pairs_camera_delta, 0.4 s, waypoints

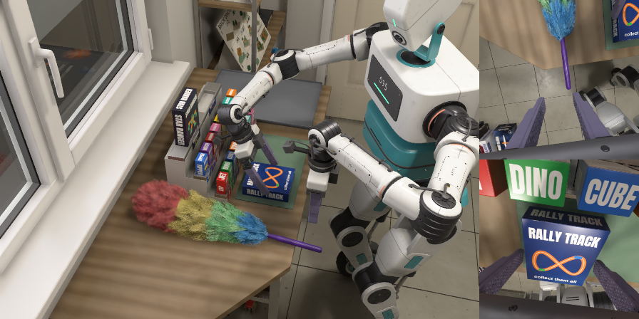R 95 53 1730, 48 72 50, 25 -66 71, 128. L 199 134 1421, 0 74 68, 25 -65 71, 50. Base. Camera 1255, -1 -74 -67

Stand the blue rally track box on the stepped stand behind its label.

R: position x=-1 y=+17 z=+16 rotation rx=+0.0 ry=+0.0 rz=+0.1 | base forward=+0 left=+0 turn_left=+0.0
